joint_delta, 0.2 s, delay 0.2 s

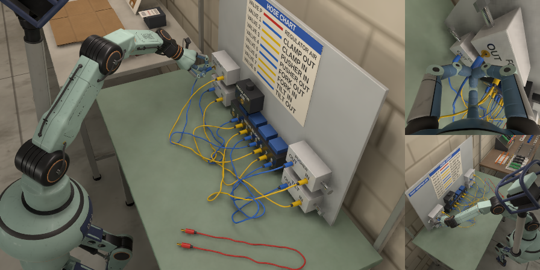R joints -59 41 71 116 -43 -37, 476 567 149, 71 18 -69, 55 -75 37, 2, tips 0 -10 133, 6 3 130, -8 6 134. Torso joints 221. Base. Camera 447 -811 1105, 1 72 -70, 100 -2 0

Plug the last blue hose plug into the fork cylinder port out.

R503506487507499490498t500506496i497498498m509493493 B500500500
